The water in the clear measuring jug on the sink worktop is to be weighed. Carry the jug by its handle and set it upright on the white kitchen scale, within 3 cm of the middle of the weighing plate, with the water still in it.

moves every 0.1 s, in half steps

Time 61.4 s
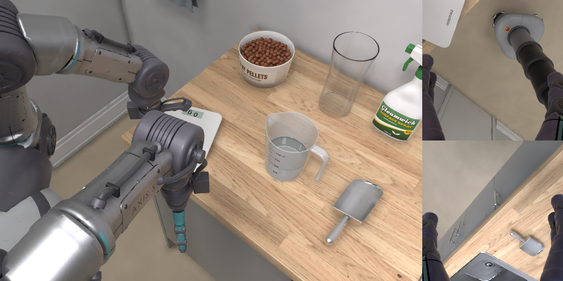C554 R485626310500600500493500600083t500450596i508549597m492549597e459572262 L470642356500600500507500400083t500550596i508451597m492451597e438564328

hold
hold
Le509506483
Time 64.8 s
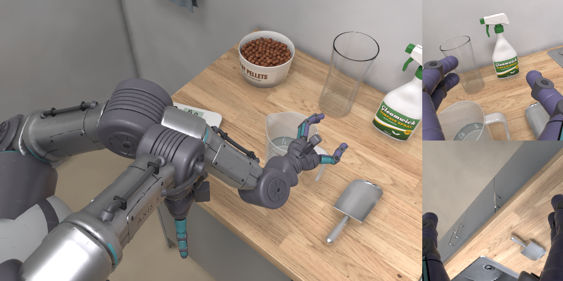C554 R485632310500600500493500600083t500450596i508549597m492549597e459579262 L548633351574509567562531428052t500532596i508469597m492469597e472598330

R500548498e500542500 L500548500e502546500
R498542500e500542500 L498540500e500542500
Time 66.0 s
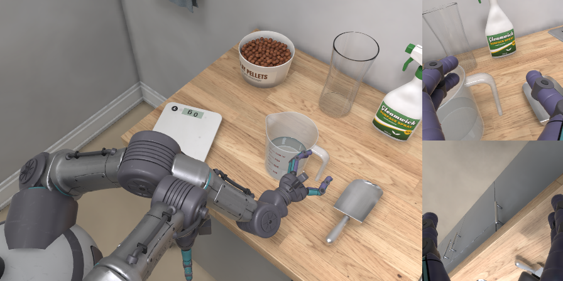C554 R485662310500600500493500600083t500450596i508549597m492549597e459606262 L548662351574509567562531428052t500532596i508469597m492469597e472625330

R500542500e500542500 L500542500e500542500
R498542500e500542500 L500542500e500544500
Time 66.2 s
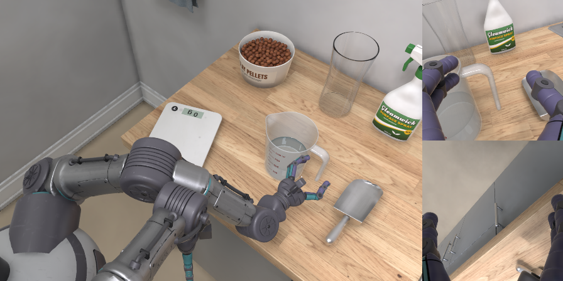C554 R485666310500600500493500600083t500450596i508549597m492549597e459610262 L548667351574509567562531428052t500532596i508469597m492469597e472630330

R498540500e500542500 L500540500e500542500
R500540500e500542500 L500540500e500540500
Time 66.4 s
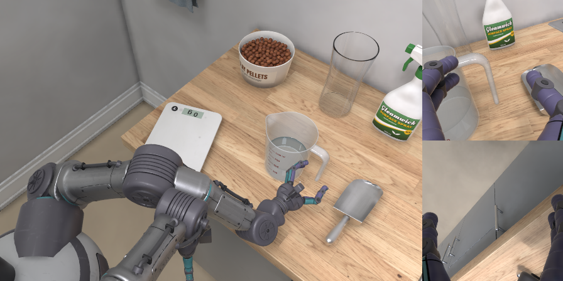C554 R485671310500600500493500600083t500450596i508549597m492549597e459615262 L548671350574509567562531428052t500532596i508469597m492469597e472634329

R500540500e500540500 L500540500e500540500
R500536500e498540500 L498534500e498538500
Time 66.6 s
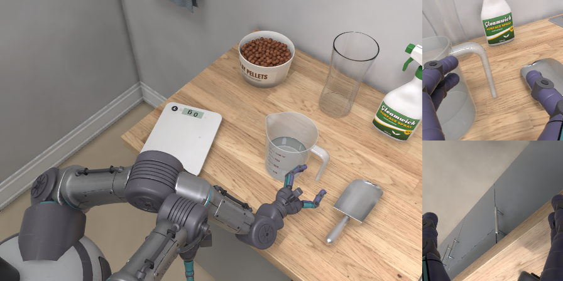C554 R485675310500600500493500600083t500450596i508549597m492549597e459619262 L548676351574509567562531428052t500532596i508469597m492469597e472638329

R500524500e496538498 L498524500e496532500
R498512500e498524498 L500514500
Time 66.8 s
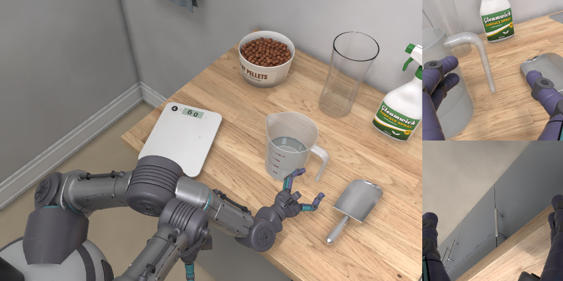C554 R485678310500600500493500600083t500450596i508549597m492549597e459623262 L547678351574509567562531428052t500532596i508469597m492469597e471642330

hold
R500502500
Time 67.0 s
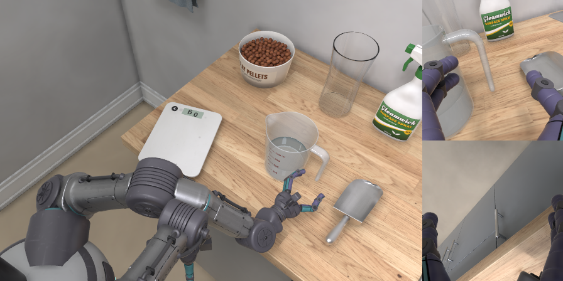C554 R485678310500600500493500600083t500450596i508549597m492549597e459624262 L548679351574509567562531428052t500532596i508469597m492469597e471643330

hold
hold
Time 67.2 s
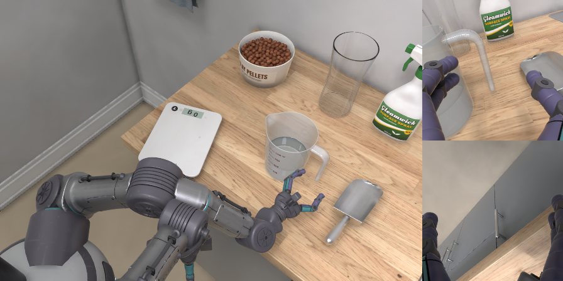C554 R485678310500600500493500600083t500450596i508549597m492549597e459624262 L548679351574509567562531428052t500532596i508469597m492469597e471643330

hold
L507508509
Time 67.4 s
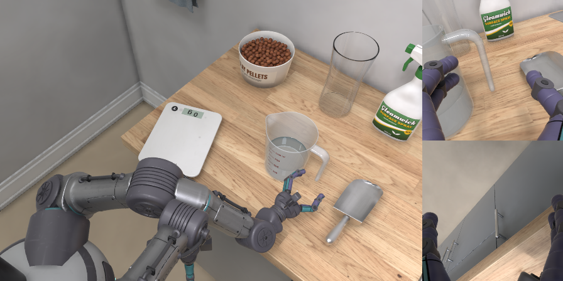C554 R485679310500600500493500600083t500450596i508549597m492549597e459624262 L548679351574509567562531428052t500532596i508469597m492469597e471643330

L516518521500498500500
L524528528
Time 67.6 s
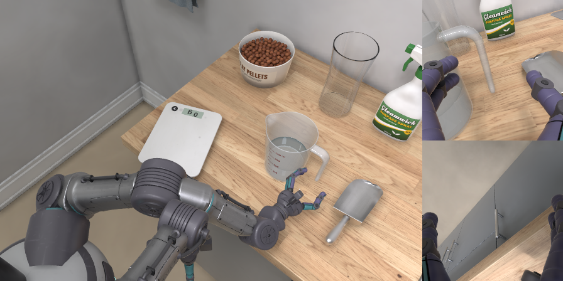C554 R485679310500600500493500600083t500450596i508549597m492549597e459624262 L550681353573509567562531428052t500532596i508469597m492469597e473645331

L527534532
L527530534500504500500
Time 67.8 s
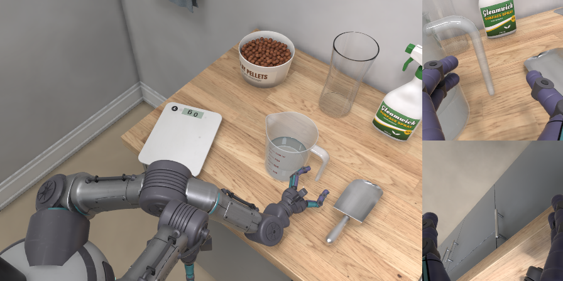C554 R485679310500600500493500600083t500450596i508549597m492549597e459624262 L553685357573509567562531428052t500532596i508469597m492469597e475649333

L529522536500508500500
L531512534500512500500
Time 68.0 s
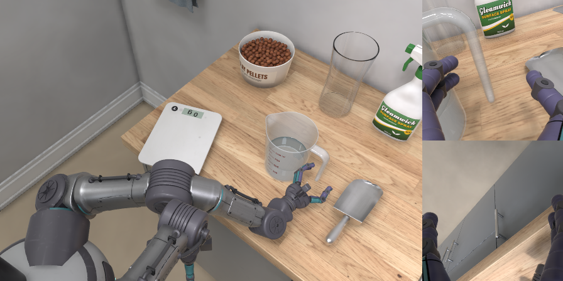C554 R485679310500600500493500600083t500450596i508549597m492549597e459624262 L556687360576509565560531426052t500532596i508469597m492469597e477653335

L531504532500514500500t500497500i500502500m500502500
L532500528500514500500t500494500i500505500m500505500
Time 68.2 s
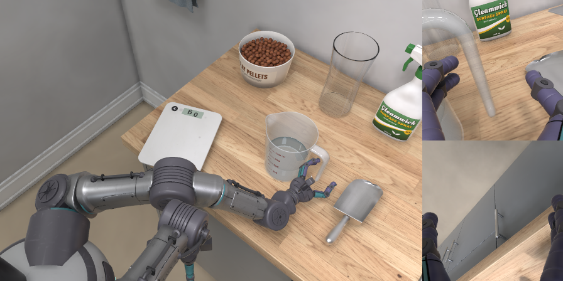C554 R485679310500600500493500600083t500450596i508549597m492549597e459624262 L560687364579509561556531423050t500531596i508470597m492470597e478655338

L532498524500510500500
L528498520500508500500i500505500m500505500
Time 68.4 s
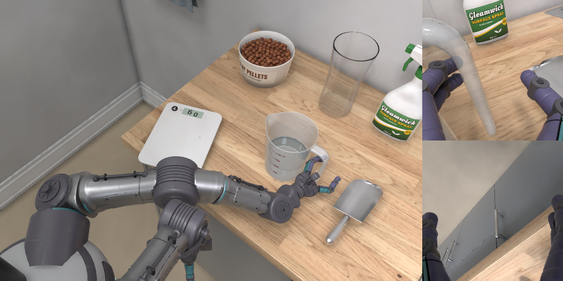C554 R485679310500600500493500600083t500450596i508549597m492549597e459624262 L563687366581509558553531421043t500527596i508473597m492473597e478658340

L521500514t500496500i500505500m500505500
L515500511t500495500i500505500m500505500
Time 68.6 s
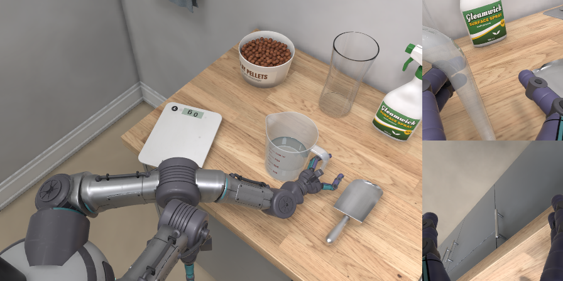C554 R485679310500600500493500600083t500450596i508549597m492549597e459624262 L565687367582509557552531420038t500525596i508476597m492476597e479661342

L511500507i500505500m500505500
L504500506502502502500t500495500i500505500m500505500
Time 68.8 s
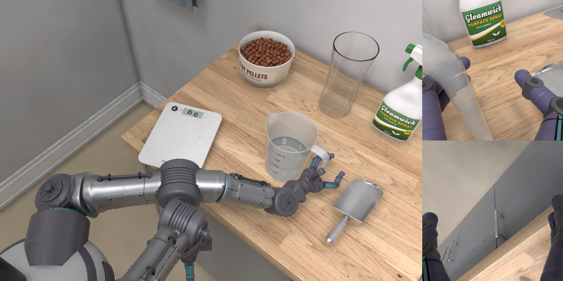C554 R485679310500600500493500600083t500450596i508549597m492549597e459624262 L567687368582509557552531420033t500523596i508478597m492478597e479663342

L500498502506502504500t500495500i500505500m500505500
L498498502508500505500t500495500i500505500m500505500
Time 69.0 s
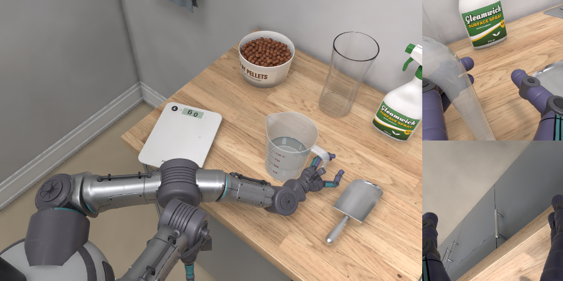C554 R485679310500600500493500600083t500450596i508549597m492549597e459624262 L566687368582509556551533420029t500520596i508480597m492480597e479663342

L498498502511500507500t500495500i500505500m500505500
L498498504513502509500t500495500i500505500m500505500
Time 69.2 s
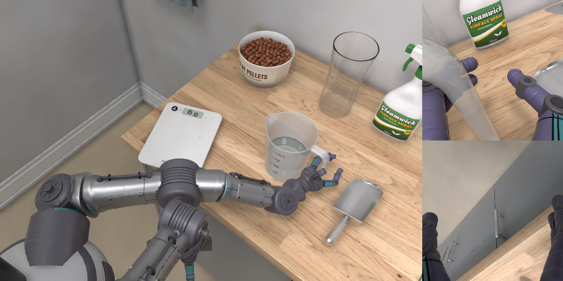C554 R485679310500600500493500600083t500450596i508549597m492549597e459624262 L566687369582509557550539422021t500517596i508484597m492484597e479663342

L500498504515502511500t500495500i500505500m500505500
L498498504517502511500t500495500i500505500m500505500
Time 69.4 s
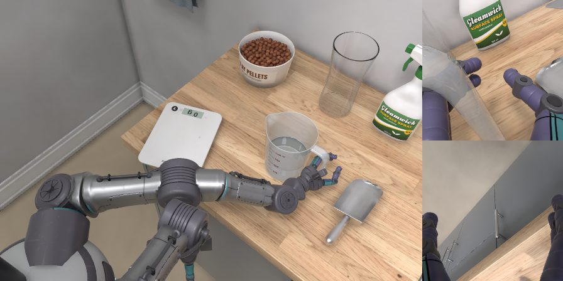C554 R485679310500600500493500600083t500450596i508549597m492549597e459624262 L566687369582509556547545424015t500514596i508487597m492487597e479663343

L498498504517502513500t500495500i500505500m500505500
L498498504517502513500t500495500i500505500m500505500
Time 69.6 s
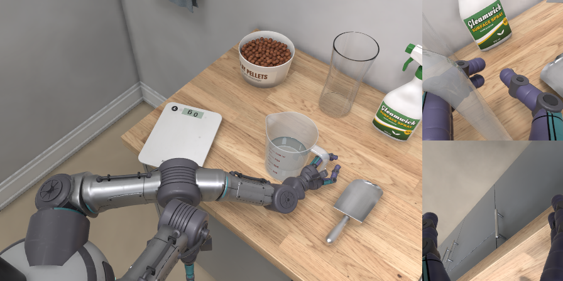C554 R485679310500600500493500600083t500450596i508549597m492549597e459624262 L566687370582509556544552427010t500511596i508490597m492490597e479663343

L498496504517502513500t500495500i500505500m500505500
L498498504519502513500t500495500i500505500m500505500
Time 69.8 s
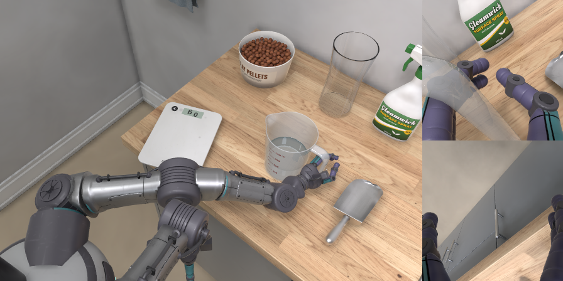C554 R485679310500600500493500600083t500450596i508549597m492549597e459624262 L566687370582509556541559430004t500508596i508492597m492492597e479662343

L498498504519502513500t500495500i500506500m500506500
L498498504517502513500t500495500i500506500m500506500
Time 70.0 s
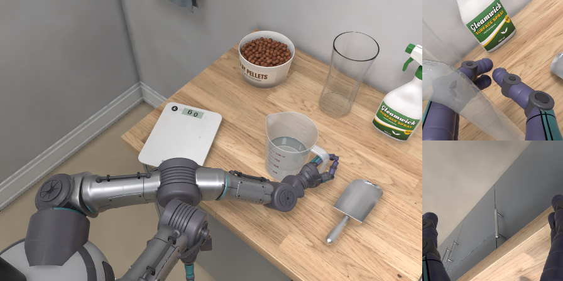C554 R485679310500600500493500600083t500450596i508549597m492549597e459624262 L566687371582509556538565435000t500505596i508495597m492496597e479662343

L498496504515502511500t500490495i500508496m500508496
L498498504515502509500t500480486i500516490m500516490
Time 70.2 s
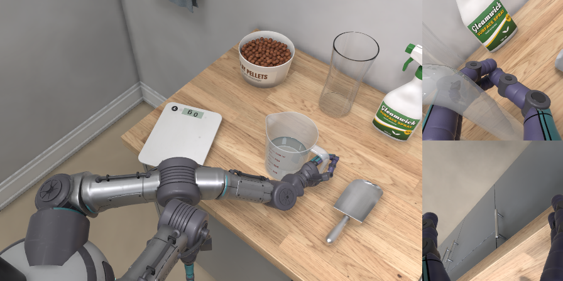C554 R485679310500600500493500600083t500450596i508549597m492549597e459624262 L566686371582509556536569437000t500503596i508497597m492498597e479662343

L500498502513500509500t500478482i500518487m500518487
L500498502511500509500t500486491i500512494m500511494
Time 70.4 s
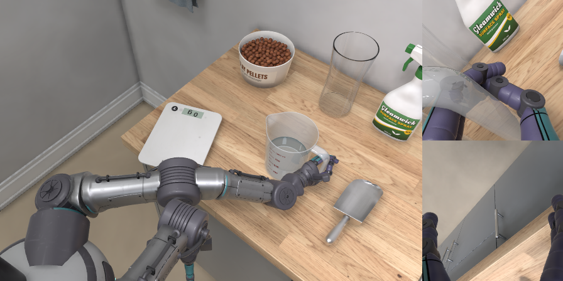C554 R485679310500600500493500600083t500450596i508549597m492549597e459624262 L566686371582509557533574441000t500492589i508506591m492506591e479662343

L500500502509502507500t500500501i500501501m500500501
L498500502508502505500t500494496i500505498m500505498
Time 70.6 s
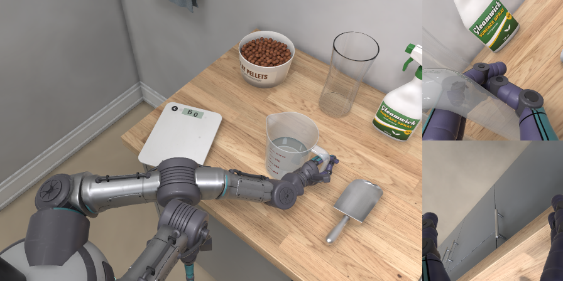C554 R485679310500600500493500600083t500450596i508549597m492549597e459624262 L566686372582509556530576443000t500493591i508504593m492505593e479662343

Lt500484483i500516487m500514489
L500498502502500502500t500482480i500519483m500517485
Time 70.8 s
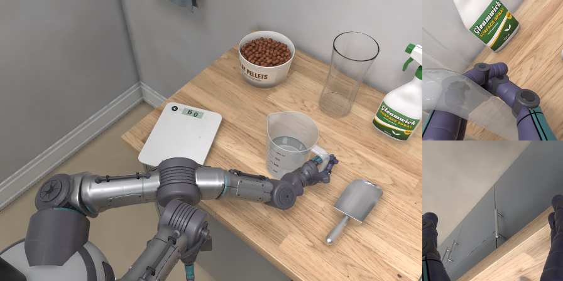C554 R485679310500600500493500600083t500450596i508549597m492549597e459624262 L566686372582509556530577444000t500490588i508507591m492509590e479662342

Lt500482483i500520484m500518486
Lt500486489i500517488m500514490
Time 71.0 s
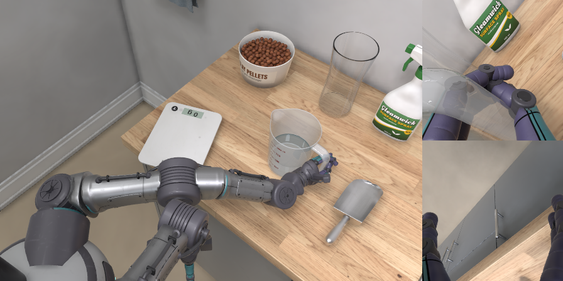C554 R485679310500600500493500600083t500450596i508549597m492549597e459624262 L566686372582509556530577444000t500487585i508509589m492514587e479662343

Lt500489494i500515491m500510494
Lt500488491i500515490m500509493
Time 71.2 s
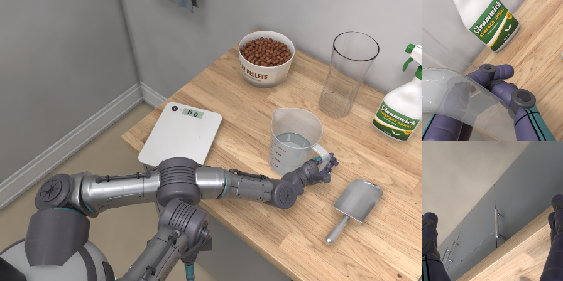C554 R485679310500600500493500600083t500450596i508549597m492549597e459624262 L566686372582509556530577444000t500488588i508509590m492515588e479662343

Lt500485487i500516488
L498498500t500484483i500517486m500510491
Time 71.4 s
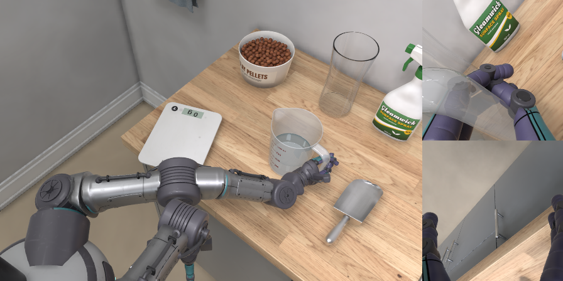C554 R485679310500600500493500600083t500450596i508549597m492549597e459624262 L566686372582509556530577444000t500488588i508509591m492515588e479662343

hold
Lt500485484
